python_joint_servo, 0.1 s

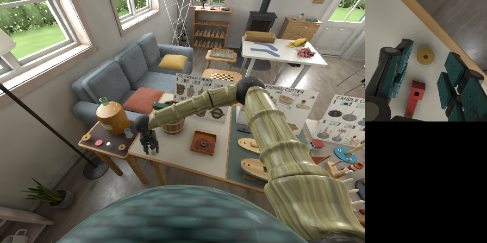R joints 87 8 70 107 81 72 -91, 537 193 817, 0 0 -100, -21 98 0, 45. Torso joints 694. Base. Head 1 49. Camera 128 1 1539, 66 1 -75, 2 -100 0
arm.servo_j([1.524, 0.139, 1.225, 1.869, 1.419, 1.249, -1.592])
arm.gripper.move(0.045)
torso.move(0.694)
base.move(0.000, 0.000, 0.000)
head.move(0.019, 0.854)

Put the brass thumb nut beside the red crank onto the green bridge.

arm.servo_j([1.504, 0.135, 1.207, 1.854, 1.397, 1.234, -1.593])
